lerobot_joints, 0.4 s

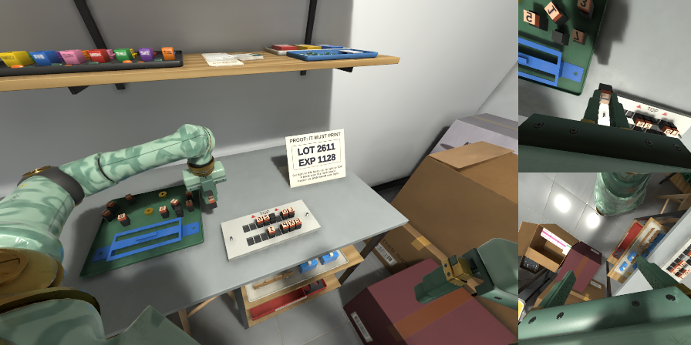R joints 109 55 -80 138 -114 121 -137, 328 -199 1057, -1 0 -100, 0 100 0, 110. L joints 57 65 -49 116 118 -122 -43, 427 340 921, 0 0 -100, 77 -63 0, 17. Torso joints 299. Base. Head 26 40. Camera 158 37 1344, 69 33 -64, 43 -90 0
{"right_j1.pos": 108.8, "right_j2.pos": 54.5, "right_j3.pos": -80.1, "right_j4.pos": 137.6, "right_j5.pos": -113.9, "right_j6.pos": 121.1, "right_j7.pos": -136.8, "right_grip.pos": 100, "left_j1.pos": 57.2, "left_j2.pos": 65.4, "left_j3.pos": -49.2, "left_j4.pos": 116.0, "left_j5.pos": 118.5, "left_j6.pos": -122.3, "left_j7.pos": -43.5, "left_grip.pos": 15, "t1.pos": 299.0, "forward.pos": 0.0, "left.pos": 0.0, "turn_left.pos": 0.0, "pan.pos": 25.7, "tilt.pos": 40.1}

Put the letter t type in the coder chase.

{"right_j1.pos": 108.8, "right_j2.pos": 54.6, "right_j3.pos": -80.1, "right_j4.pos": 137.6, "right_j5.pos": -113.8, "right_j6.pos": 121.1, "right_j7.pos": -136.8, "right_grip.pos": 100, "left_j1.pos": 62.4, "left_j2.pos": 50.5, "left_j3.pos": -52.2, "left_j4.pos": 110.9, "left_j5.pos": 120.2, "left_j6.pos": -132.1, "left_j7.pos": -64.1, "left_grip.pos": 0, "t1.pos": 299.0, "forward.pos": 0.0, "left.pos": 0.0, "turn_left.pos": 0.0, "pan.pos": 25.6, "tilt.pos": 40.1}
